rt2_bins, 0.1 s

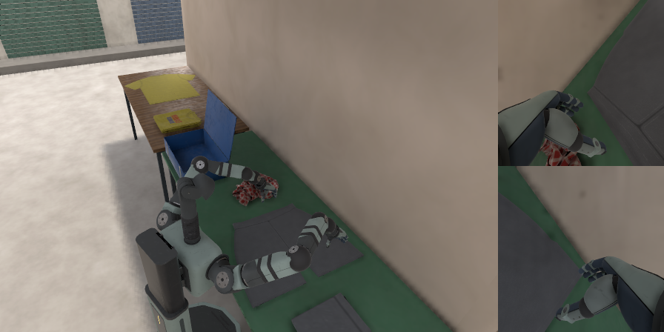R 601 -358 135, -1 0 -100, 98 -21 -1, 68, tips 13 -1 105, 18 79 106, 3 81 105, -10 81 102. L 598 67 133, -1 1 -100, -98 20 1, 69, tips 13 1 105, 18 -79 106, 3 -81 105, -10 -80 102. Base. Camera -409 -800 1330, 56 57 -59, 72 -69 2

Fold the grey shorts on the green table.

0 139 121 120 127 128 124 60 128 134 128 128 126 128 128 128 128 128 127 128 141 123 120 128 128 123 56 128 123 128 128 130 128 128 128 128 128 129 128 128 128 128
